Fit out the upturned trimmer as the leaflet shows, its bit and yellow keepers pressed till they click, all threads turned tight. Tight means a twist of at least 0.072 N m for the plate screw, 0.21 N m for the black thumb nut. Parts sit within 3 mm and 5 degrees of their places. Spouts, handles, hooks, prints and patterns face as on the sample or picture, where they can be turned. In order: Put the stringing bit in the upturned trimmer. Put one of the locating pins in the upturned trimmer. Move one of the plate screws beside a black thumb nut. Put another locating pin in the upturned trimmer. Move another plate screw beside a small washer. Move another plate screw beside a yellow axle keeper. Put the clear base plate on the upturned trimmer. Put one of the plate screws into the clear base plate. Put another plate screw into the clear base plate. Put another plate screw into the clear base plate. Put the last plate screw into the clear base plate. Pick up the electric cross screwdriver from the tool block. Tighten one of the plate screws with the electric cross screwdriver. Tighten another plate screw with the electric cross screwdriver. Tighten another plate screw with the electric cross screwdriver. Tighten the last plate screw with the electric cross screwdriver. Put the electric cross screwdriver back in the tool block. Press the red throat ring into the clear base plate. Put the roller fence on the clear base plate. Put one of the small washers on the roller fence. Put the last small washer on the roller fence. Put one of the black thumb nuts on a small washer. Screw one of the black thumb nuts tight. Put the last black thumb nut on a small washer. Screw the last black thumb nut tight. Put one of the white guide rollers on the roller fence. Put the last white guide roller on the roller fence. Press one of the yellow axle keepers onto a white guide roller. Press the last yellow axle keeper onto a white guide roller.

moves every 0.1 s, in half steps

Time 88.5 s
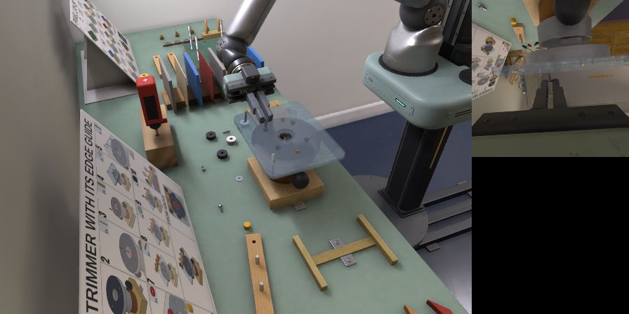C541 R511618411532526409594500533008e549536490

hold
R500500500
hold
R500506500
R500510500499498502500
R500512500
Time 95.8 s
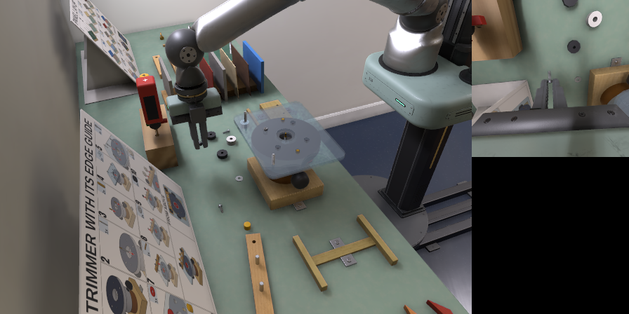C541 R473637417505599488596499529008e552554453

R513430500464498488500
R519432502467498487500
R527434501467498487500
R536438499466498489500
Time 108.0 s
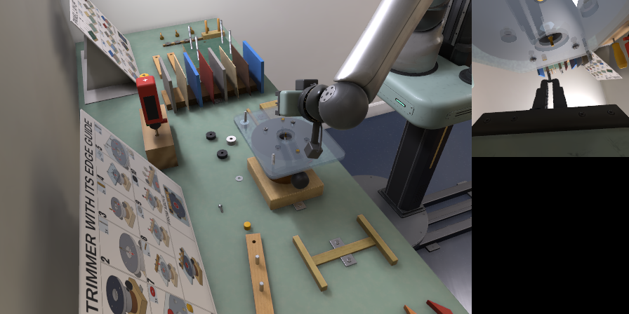C541 R522614422466545582406483471008e591540433

R528502451526478495500
R530504445528480496500
R530508440527482498500
R527510445518488499500
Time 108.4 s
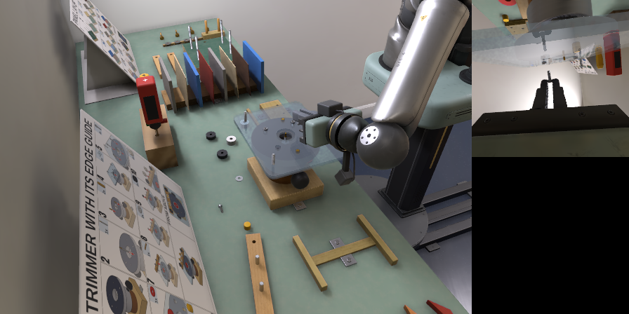C541 R528615410454529584411494454008e597549424

R521510456508494499500
R511512476503498500500
R503514492
hold
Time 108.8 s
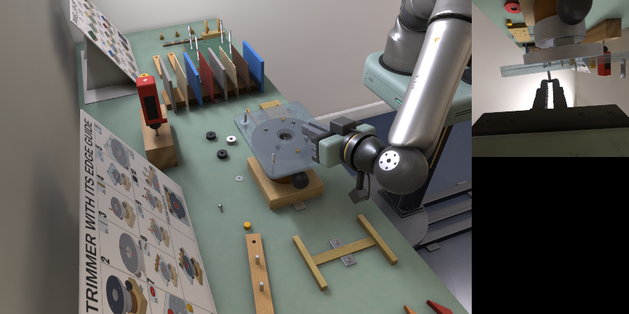C541 R531617403452526584413496452008e598555421

hold
hold
R499506502
R499510502499500502500
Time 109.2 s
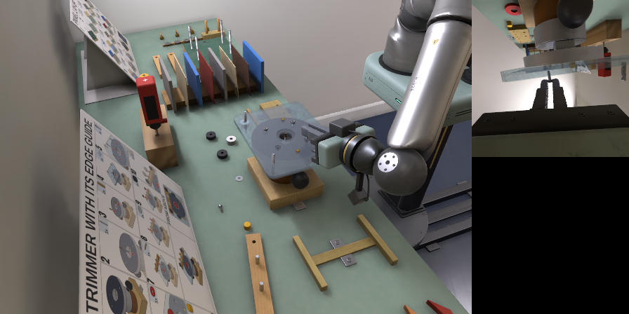C541 R531619404452526584413496452008e598555421

R500512500
R500512500
R498510499
R500508500
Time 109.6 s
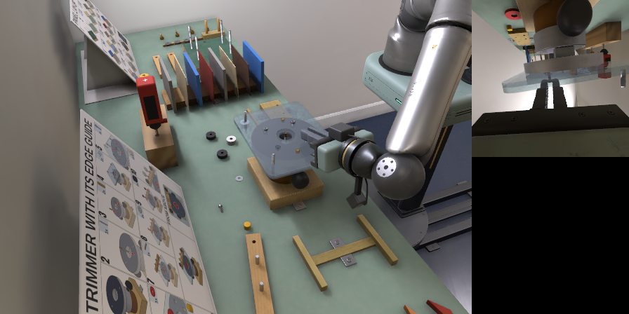C541 R531621403452526584413495452008e597557420

R500506500
hold
hold
hold
R500500500500500500510
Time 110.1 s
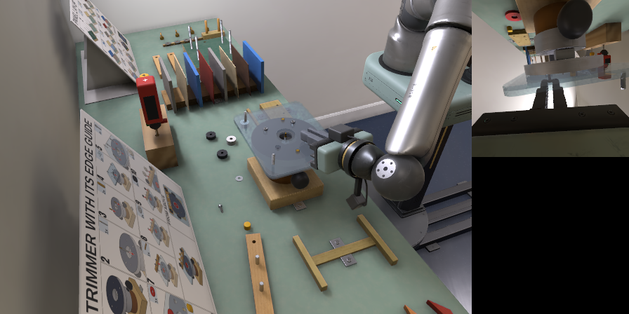C541 R531621403452526584413495452008e597557420

R500500500500500500507
hold
hold
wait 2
R500490500500500500505
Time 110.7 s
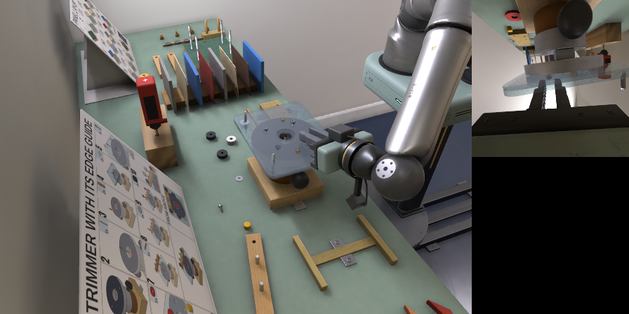C541 R531621403452526584413495452015e597557420

R497478500
R487474498496500499500
R470476493492500497500
R452484486483502492500
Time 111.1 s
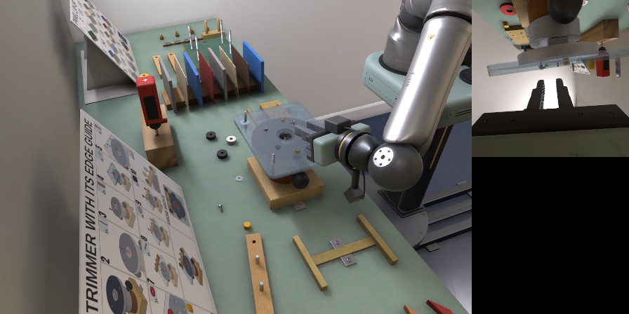C541 R528616403453529583412495452020e596555422

R442494484473502489500
R439498484468500486500
R444500485468500486500
R445504486467502487500
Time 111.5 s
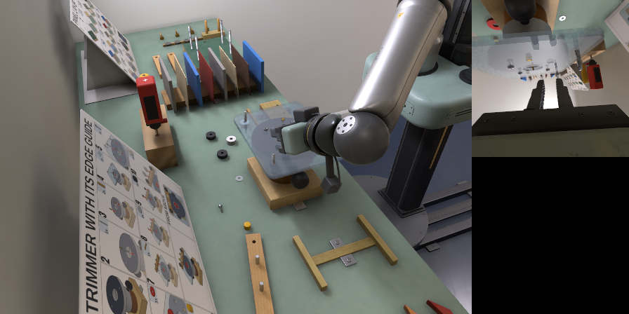C541 R515615399458551575411493454020e586553426

R445506486467502487500
R445508486467502485500
R448512486467502485500
R448516486468502486500
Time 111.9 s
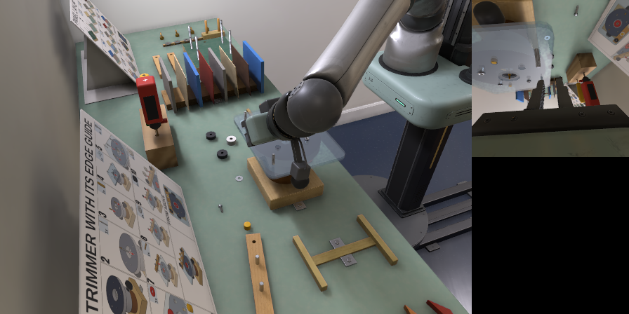C541 R503617396466573559409492458020e576554432

R448520486468502486500
R450524487468502486500
R454528488468502486500
R458534489467504485500
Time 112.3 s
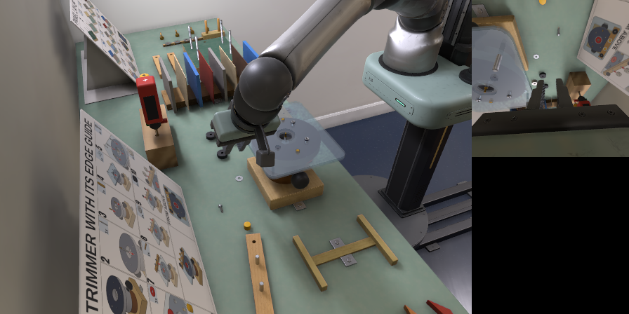C541 R492622393476588540408492462020e565558437

R463542489467504485500
R469546491468502486500
R478550493469502484500
R482552497468504483500
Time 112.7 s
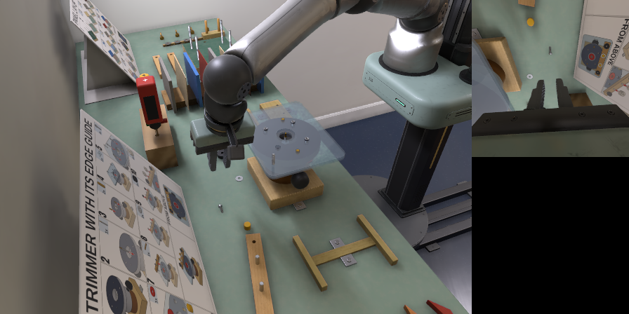C541 R485633391488598518406495466020e556562443

R488556499468504483500
R496560499469504484500
R500562500474504485500
R500558500482502491500
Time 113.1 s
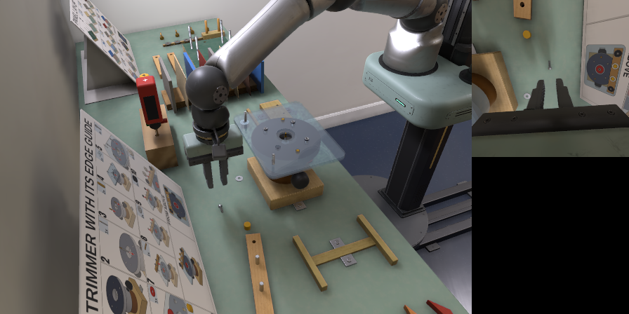C541 R483646391501600495405499470020e548564452

R500550500489500494500
R501532498
R500520500
hold
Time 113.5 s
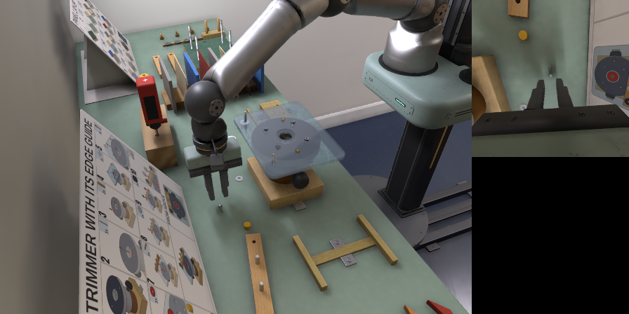C541 R484654391504599490405500470020e546567453

R500502500
hold
hold
R498510499500498500500
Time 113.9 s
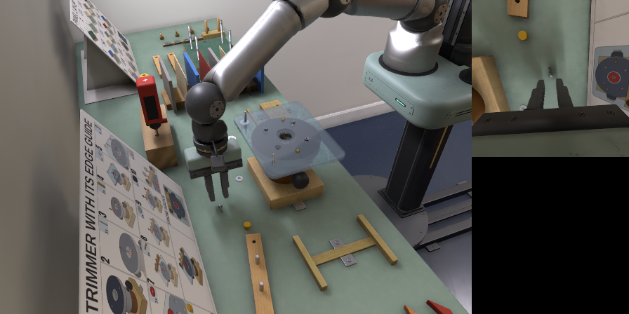C541 R484654390503599490405500470020e546567453

R500522497500496500500
R500526497500496500500
R500522497
R500514497
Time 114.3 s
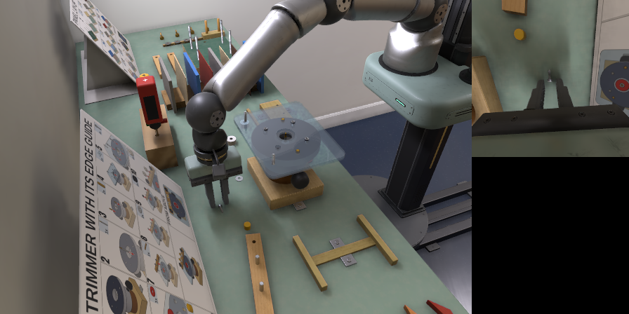C541 R483660390504599490405500468020e545571452

R501508498
hold
hold
R500502500500500500480
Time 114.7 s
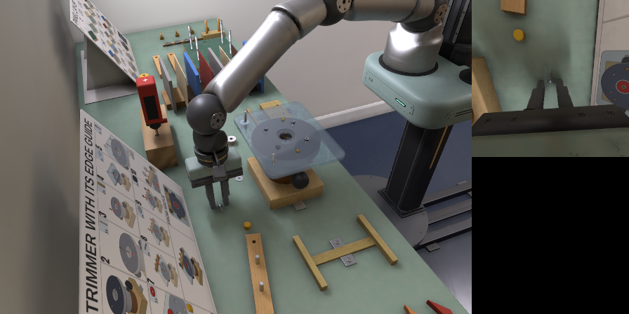C541 R483660390503599490405500468017e545571452

hold
hold
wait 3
R500492500
R500478500
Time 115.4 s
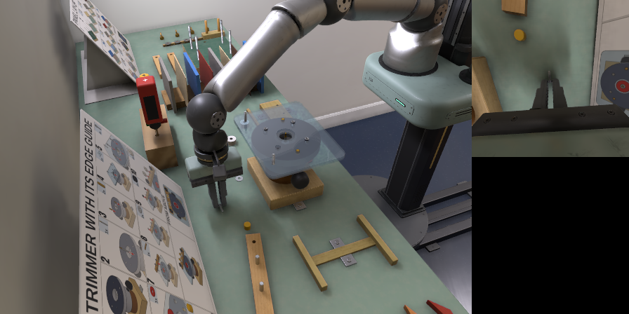C541 R484659390503599490405500468008e545571452

R500456500
R500440500
R500420500
R502402501
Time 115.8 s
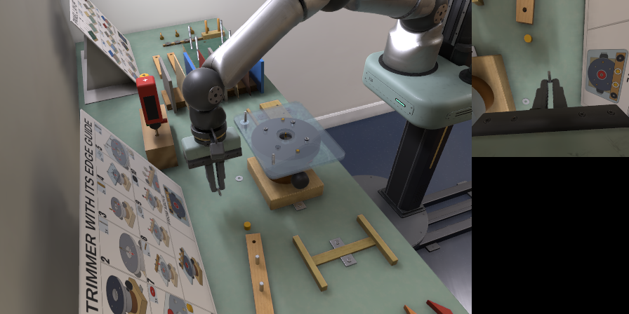C541 R484644390503599490405500468008e547564454

R508402503506498502500
R515414504514498508500
R516436502523498513500
R515456504529496515500
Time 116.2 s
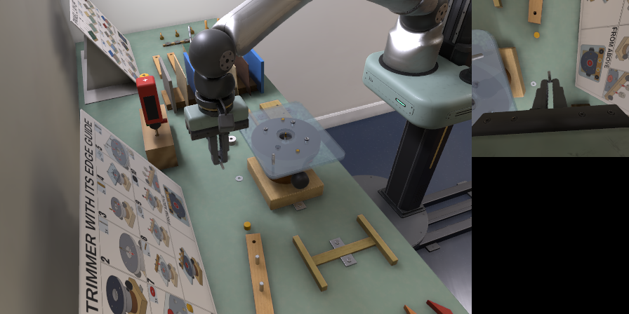C541 R486626391496600503406497466008e553555452

R515470504532496517500
R518470503534496518500
R520472503535496517500
R521476506533496515500
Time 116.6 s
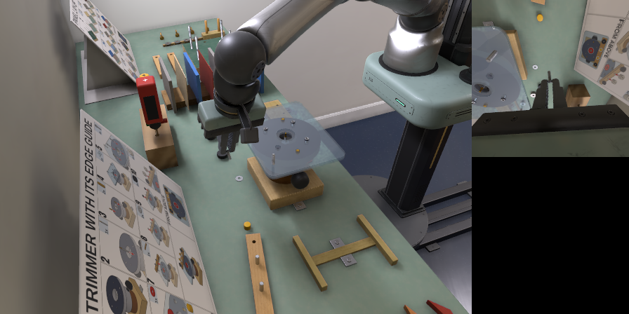C541 R490620391483595528408495462008e560555443

R522478507532496517500
R525478507532496517500
R530482507533496515500
R531484509535498514500
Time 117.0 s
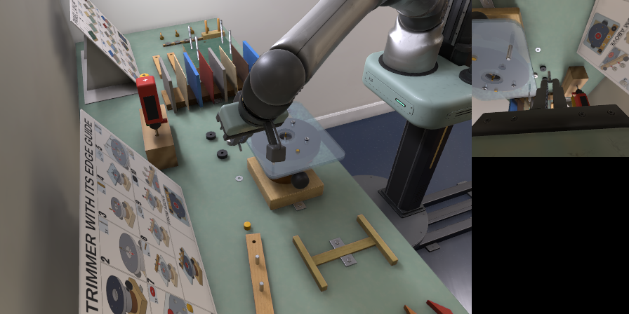C541 R496615393471582549410493457008e568556435

R532486507533498515500
R532490507533496515500
R534492508535498514500
R531496509535498514500
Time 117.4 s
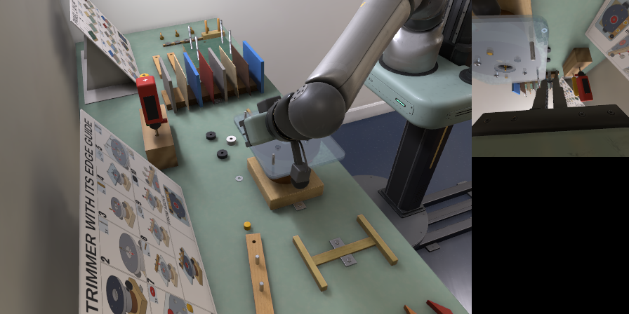C541 R504613395461563568411495454008e576558429

R532498507533498515500
R534498508533498515500
R536502509535498514500
R534504508535498514500
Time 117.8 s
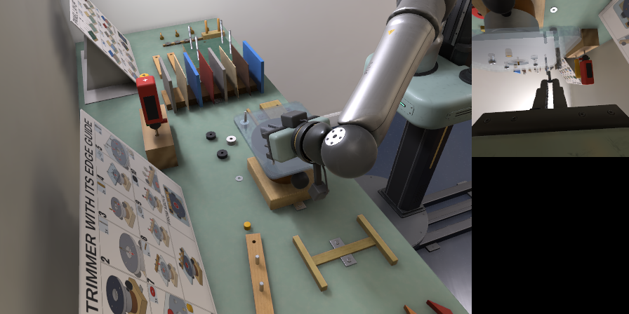C541 R511613397454538580413497451008e584562423

R531512509527500511500
R525522507518500506500
R515522504509500504500
R504518501
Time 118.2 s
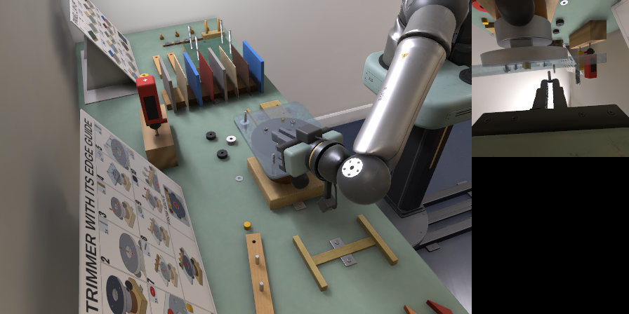C541 R516617398452526584413498451008e588567419

R500510500
hold
hold
R500504500498502503500
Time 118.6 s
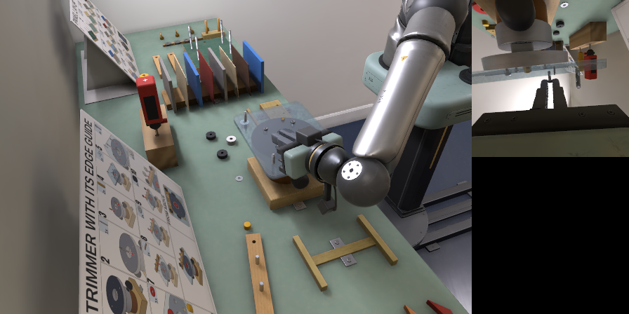C541 R516618398452526584413498451008e588567419

R500510500495502506500
R500512500
R502512501
R500510500
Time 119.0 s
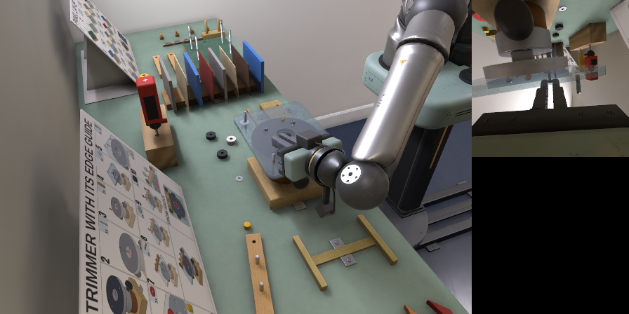C541 R516620398452526584413495452008e588568419

R500508500
R500506500
hold
R500500500
hold
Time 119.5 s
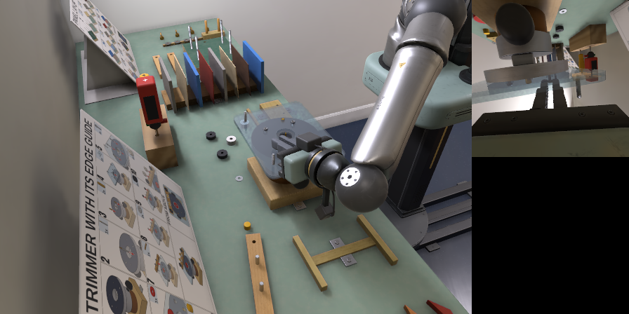C541 R516621398452526584412495452008e588569419

R500500500500500500510
R500500500500500500507
hold
hold
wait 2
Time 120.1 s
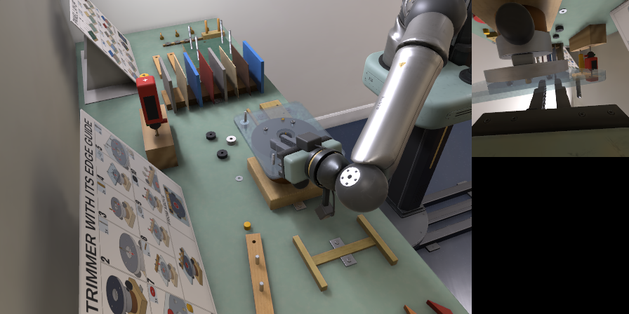C541 R516621398452526584413495452015e588569419

R499488502
R496476502
R486468509495502504500
R475464513490502507500
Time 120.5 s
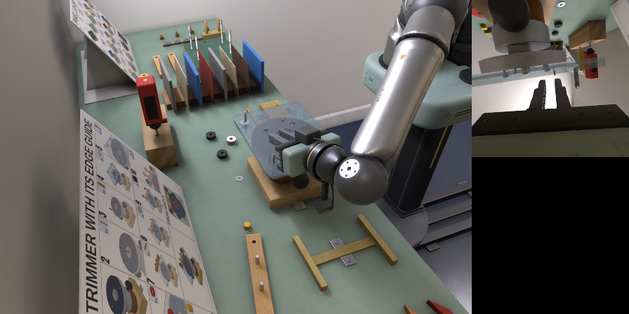C541 R514617399452527584412493452015e587566420

R469460517482502511500
R469462517473504515500
R471468518468506516500
R472472517467508517500
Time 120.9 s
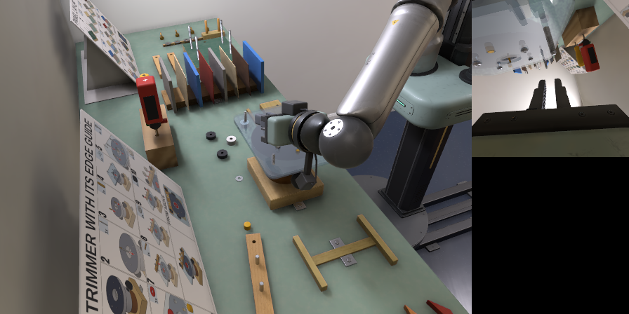C541 R508609403452538579413476458015e586556425

R473476515467508517500
R472478517468508516500
R471480518469510514500
R471482515469510514500
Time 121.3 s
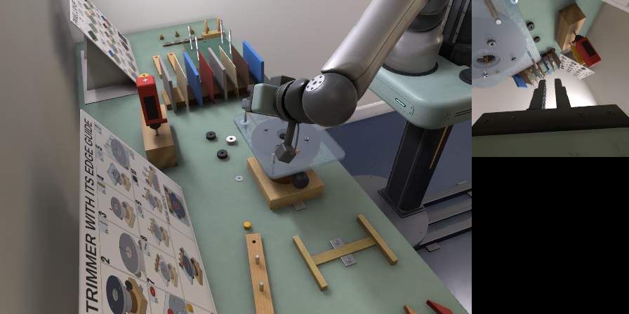C541 R501604407452550572414456473015e585547431

R471482515469510514500
R471484518468512513500
R469486517468512513500
R467486517468514513500
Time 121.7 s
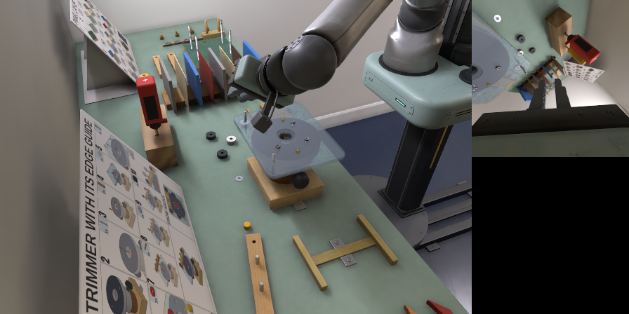C541 R495600410451562562418443493015e583540437

R468488519469514511500
R468490519469514511500
R468490519469516511500e495480524
R467490520468516509500e493482522
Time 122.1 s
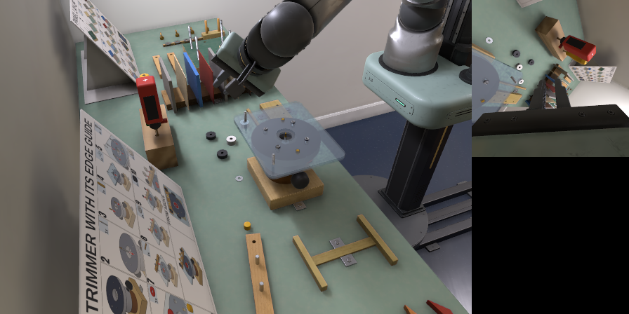C541 R487598415452571551425437518015e581535443

R468492519468516509500e489482527
R467492520468516509500e487484528
R467492517470516507500e485486526
R467494517468518506500
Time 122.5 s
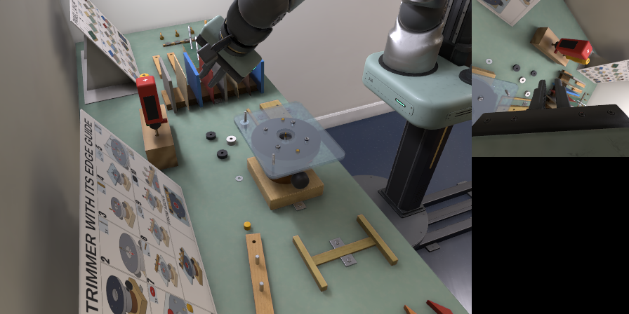C541 R480596419453579539432440542015e578531449

R467494520468518506500
R467496520469518504500
R468498519470520503500
R465498519470520503500
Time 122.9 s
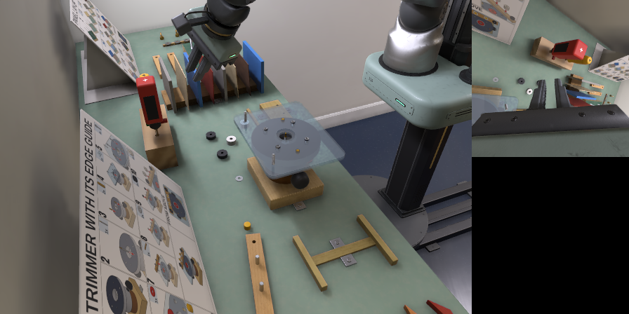C541 R473595423456586526443451565015e574529455

R465496519470520503500
R467496520469520501500
R467498520469520501500
R467498520470520500500
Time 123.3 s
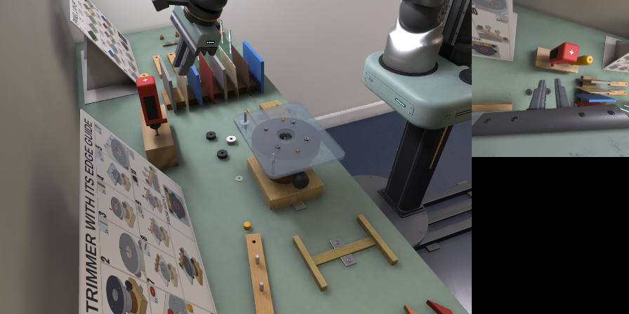C541 R465594428457590512455467583015e570528461

R467500517470520497500
R465502519470520497500
R460502523471520495500
R458504526472520497500
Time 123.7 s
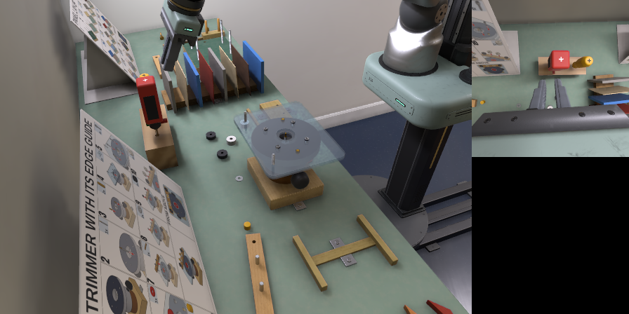C541 R457594432460592498469489594015e563530468

R459514524480514497500
R468520519488508499500
R480520507496504499500
R492516501
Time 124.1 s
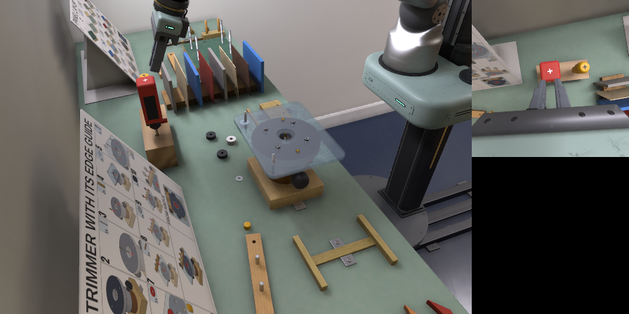C541 R450598436462592491476500597015e557534471

R496508499
hold
hold
hold
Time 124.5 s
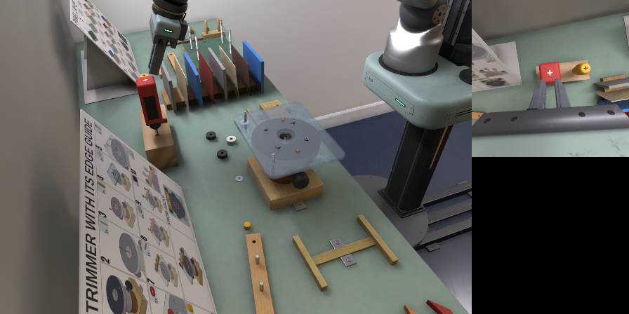C541 R449599436461592491476499597015e557534471

R501500498500500500540
R501500498500500500540
R500500500500500500528
hold
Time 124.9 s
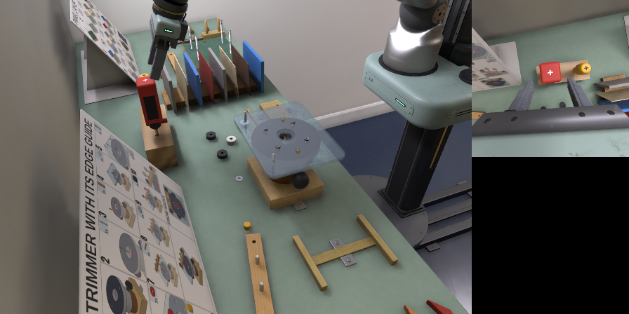C541 R449599436461592491476499597060e557534471

hold
hold
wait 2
R494516501500498500500
R488532499498496499500
